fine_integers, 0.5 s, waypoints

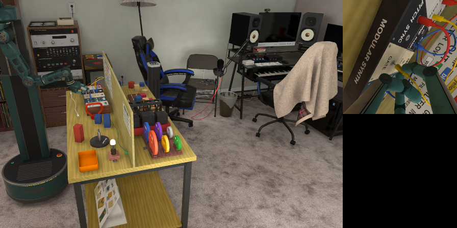R 105 503 910, -13 80 -58, -3 58 81, 19, tips 0 28 103, 12 7 150, -11 6 149. Base. Camera 2300 407 1792, -84 31 -45, 33 94 3
10525,50348,91029,1320,-27039,-13802,1939,0,2807,10304,1192,688,14954,-1051,607,14878,0,0,0

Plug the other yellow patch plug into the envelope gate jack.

10525,50348,90229,1324,-27046,-13797,449,0,2861,10333,-104,-109,14086,61,0,14180,3,-1,-2
